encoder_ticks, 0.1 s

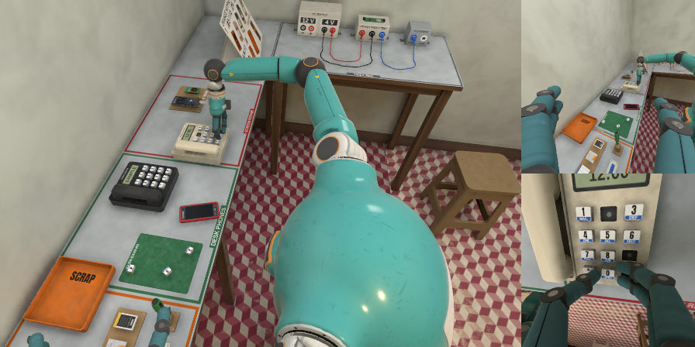R joints 72 91 -52 84 -74 84 -88, 494 -459 54, -3 17 -98, 16 -97 -18, 22, tips 0 -19 145, 12 19 146, -12 20 147. L joints 42 63 63 129 -60 87 -91, 326 286 421, 57 -81 -17, -82 -55 -14, 126, tips 0 75 145, 12 -74 147, -12 -74 147. Torso joints 412. Base. Camera 103 334 879, 18 -61 -77, -96 -29 0
2869,3082,1454,2999,1201,3007,1045,22,0,-19,145,12,19,146,-12,20,147,2524,2769,2761,3514,1369,3039,1014,126,0,75,145,12,-74,147,-12,-74,147,412,0,0,2048

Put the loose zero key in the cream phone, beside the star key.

2872,3084,1454,3006,1195,3008,1051,23,0,-21,145,12,19,146,-12,21,147,2525,2770,2761,3514,1369,3039,1014,126,0,75,145,12,-74,147,-12,-74,147,412,0,0,2048
